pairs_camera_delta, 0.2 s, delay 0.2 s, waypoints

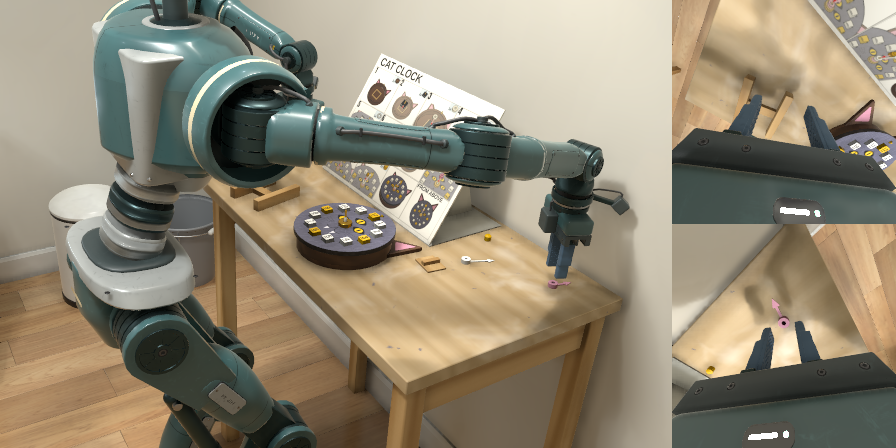R 401 76 1357, -4 88 48, 11 48 -87, 31. L -87 -160 1636, -5 88 47, 83 30 -46, 60. Base. Camera 1519, 4 -88 -47

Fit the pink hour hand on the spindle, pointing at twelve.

R: position x=-1 y=+13 z=+7 rotation rx=+0.3 ry=+0.3 rz=+0.2 | L: position x=+0 y=+0 z=+0 rotation rx=+0.0 ry=-0.7 rz=-0.4 | base forward=+0 left=+0 turn_left=+0.0
